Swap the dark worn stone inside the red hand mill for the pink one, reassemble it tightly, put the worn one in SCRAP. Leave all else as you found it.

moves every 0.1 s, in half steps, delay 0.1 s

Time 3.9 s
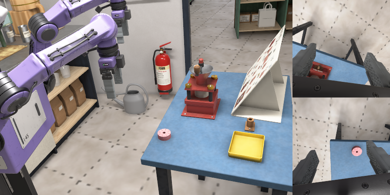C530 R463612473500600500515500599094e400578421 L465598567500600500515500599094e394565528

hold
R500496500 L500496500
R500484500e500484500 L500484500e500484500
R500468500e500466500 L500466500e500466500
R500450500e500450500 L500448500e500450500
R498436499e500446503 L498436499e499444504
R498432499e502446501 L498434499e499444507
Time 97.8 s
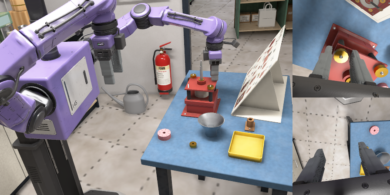C530 R469585441500600500522500597066e414553382 L560641534500600500490500400036e489578577

L500500500500372500500
L500498500500364500500
L500498500500362500500e493474481
L500500500500362500500
L500500500500362500500
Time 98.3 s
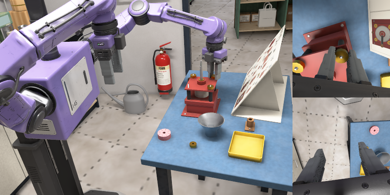C530 R469585441500600500522500597066e414553382 L560641534500600500574500433025e488572574

L500500500500364500500
L500500500502364501500
L500500500502364501500e492474469
L500500500502362501500
L500500500500362500500
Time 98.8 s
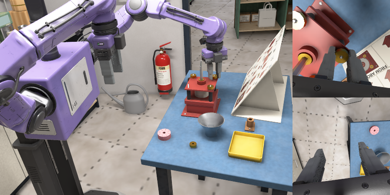C530 R469585441500600500522500597066e414553382 L560641534500600500596500529025e486566568

L500500500500362500500
L500500500500362500500e493480465
L498500499502364501500
L498500499500364500500
L498500499500364500500
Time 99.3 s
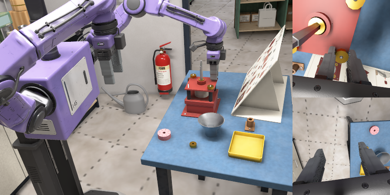C530 R469585441500600500522500597066e414553382 L560641534500600500524500597025e484561560

L498500499500362500500
L498500499500362500500
L498500499500362500500
L498500499500364500500
L498500499500364500500e496498465
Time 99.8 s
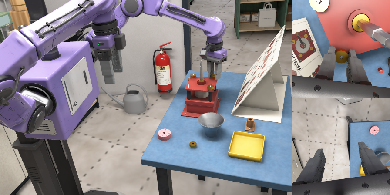C530 R469585441500600500522500597066e414553382 L560641534500600500428500570025e483558550

L498500499500364500500
L498500499500362500500
L498500499500362500500
L498500499500370500500
L498500499500410500500
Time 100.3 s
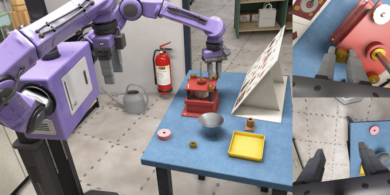C530 R469585441500600500522500597066e414553382 L560641534500600500401500484025e481558542

L498500499500454500500
hold
hold
hold
L498500499500546500511
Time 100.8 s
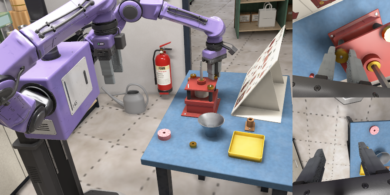C530 R469585441500600500522500597066e414553382 L560641534500600500416500447025e481558539

L498500499500592500500
L500500500500628500500
L502500501500638500500
L502500501500638500500
L500500500500638500500
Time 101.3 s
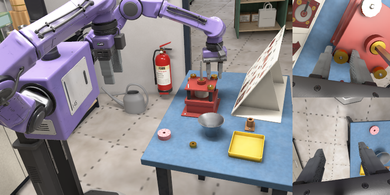C530 R469585441500600500522500597066e414553382 L560641534500600500401500517036e482558543

L500498500500636500500
L499498502500638500500
L500498500500636500500e508510549
L500500500500638500500
L500500500500636500500
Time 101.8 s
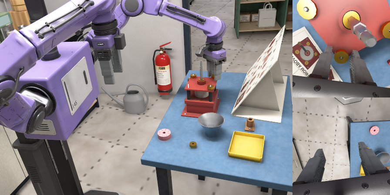C530 R469585441500600500522500597066e414553382 L560641534500600500464500593036e483558552

L500500500500636500500
L500500500500636500500
L500500500500638500500
L499500502500638500500
L499500502500636500500
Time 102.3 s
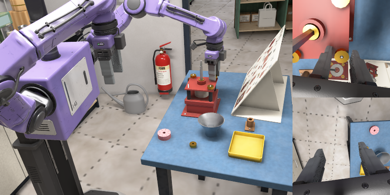C530 R469585441500600500522500597066e414553382 L560641534500600500562500578036e485562562

L500500500500636500500e511528539
L500500500500636500500
L500500500500638500500
L500500500500638500500
L500500500500638500500
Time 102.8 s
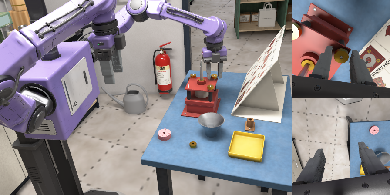C530 R469585441500600500522500597066e414553382 L560641534500600500599500487036e486567570

L500498500500636500500
L500500500500636500500e506532527
L500500500500636500500
L502500501498636499500
L500500500498630499500
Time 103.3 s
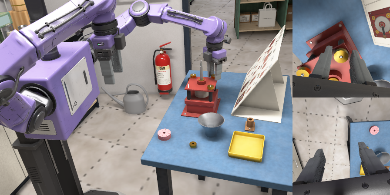C530 R469585441500600500522500597066e414553382 L560641534500600500539500408036e488574575

L500500500500592500500
hold
L500500500500514500500
hold
hold
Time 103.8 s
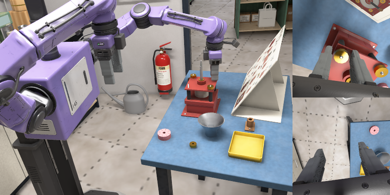C530 R469585441500600500522500597066e414553382 L560641534500600500489500401036e489577577

L500500500500452500464
L498498499500406500500e497484492
L500498500500372500500
L500498500500364500500
L500498500500364500500
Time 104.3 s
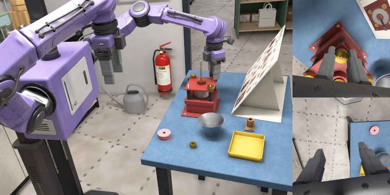C530 R469585441500600500522500597066e414553382 L560641534500600500541500409026e488575576

L500498500500364500500
L500498500500364500500e494474476
L500498500500362500500
L500496500500362500500
L500496500500362500500
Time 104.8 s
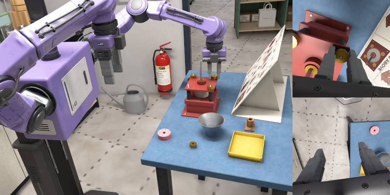C530 R469585441500600500522500597066e414553382 L560641534500600500599500488026e487568571

L500496500500362500500
L500496500500362500500e492476467
L498496499500364500500
L498496499500364500500
L498496499500364500500
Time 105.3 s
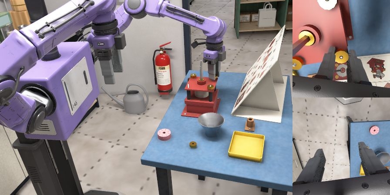C530 R469585441500600500522500597066e414553382 L560641534500600500561500580026e485563564

L498496499500362500500
L498496499500362500500
L498496499500362500500e495490464
L498494499500364500500
L498494499500364500500
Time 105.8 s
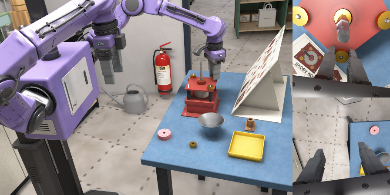C530 R469585441500600500522500597066e414553382 L560641534500600500462500593026e483559554

L498494499500364500500
L498494499500362500500
L498494499500362500500
L498494499500362500500
L498494499500364500500
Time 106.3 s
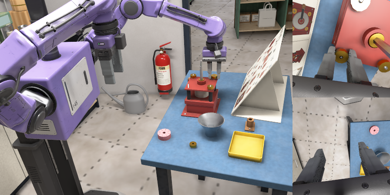C530 R469585441500600500522500597066e414553382 L560641534500600500401500515026e482558545

L498494499500372500500
L498494499500410500500
L498494499500452500500
hold
hold
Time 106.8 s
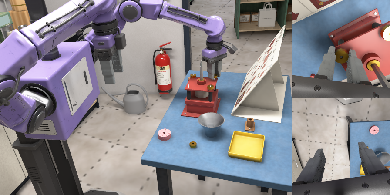C530 R469585441500600500522500597066e414553382 L560640534500600500415500447026e481558539

hold
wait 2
L500480500
L499460502500502500500
L502446510500508500500
L503450524500516500500
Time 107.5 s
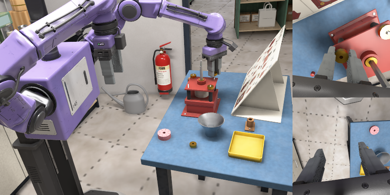C530 R469585441500600500522500597066e414553382 L560636534500600500415500447026e480557539

L508472552500526500500
L513496580500536500500
L515518598500542500500
L516532604500546500500
L514542603500546500500
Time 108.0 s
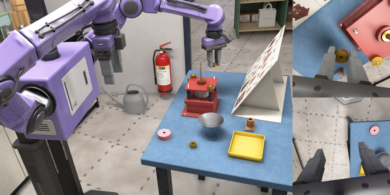C530 R469585441500600500522500597066e414553382 L562633548500600499405500468026e481556547

L514548600500546500500
L514552597501546498500
L514558594501546498500
L513562591501546498500
L512568587500548500500
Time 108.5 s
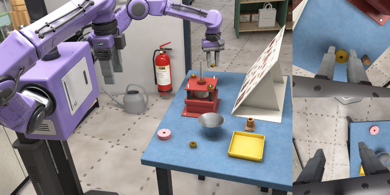C530 R469585441500600500522500597066e414553382 L566644570500600500400500503026e486563559

L511574581500548500500
L511580576500546500500
L510586562501544498500
L506586545500540497500
L503576527500530497500
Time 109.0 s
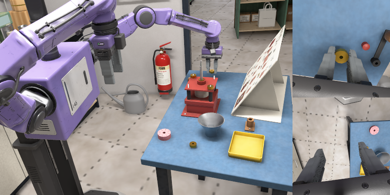C530 R469585441500600500522500597066e414553382 L568661586499600500407499537026e491576570

L501560511500516500500
L500542503500506500500
L501528498
L500516497
L498506499
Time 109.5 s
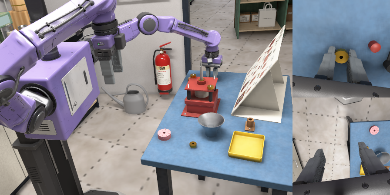C530 R469585441500600500522500597066e414553382 L568673588500600499412500547026e493584572

hold
hold
L500502500500500500510
hold
hold
hold
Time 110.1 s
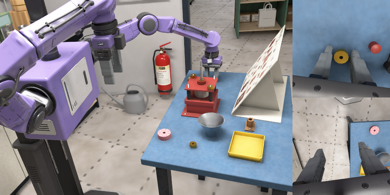C530 R469585441500600500522500597066e414553382 L568673588500600499412500547036e493585572

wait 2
L500478500
L500454500
L498434499500506500500
L495428493502516501500
L486422480502528501500
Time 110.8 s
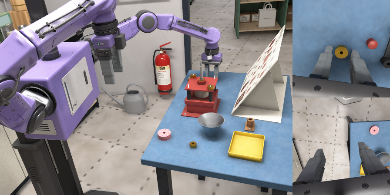C530 R469585441500600500522500597066e414553382 L568667588500600499412501547036e492581572

L476418466502538501500e469430502
L468416451500544500500
L461420442500548500500
L456428432499548502500
L452434427499548502500
